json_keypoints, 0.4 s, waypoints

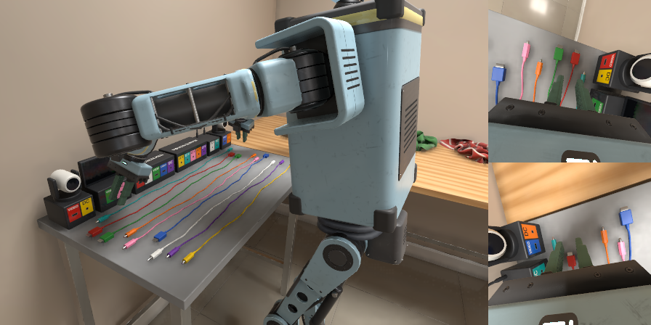R 541 -302 882, 22 -40 -89, -98 -11 -19, 24. L 469 384 889, 12 44 -89, 97 12 19, 24. Base. Camera -228 770 1320, 53 -75 -39, -81 -59 4
{"right": {"points": [514.6, -254.3, 988.6, 562.2, -299.5, 885.8, 519.6, -304.3, 877.5]}, "left": {"points": [455.0, 331.5, 995.6, 490.9, 386.6, 892.9, 448.0, 381.4, 884.5]}, "base": [0.0, 0.0, 0.000]}

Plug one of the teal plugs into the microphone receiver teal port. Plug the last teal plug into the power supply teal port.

{"right": {"points": [576.5, -249.5, 960.9, 624.1, -294.6, 858.1, 581.6, -299.4, 849.8]}, "left": {"points": [508.8, 345.8, 959.8, 544.7, 401.0, 857.0, 501.8, 395.8, 848.7]}, "base": [-0.1, 0.1, 0.000]}
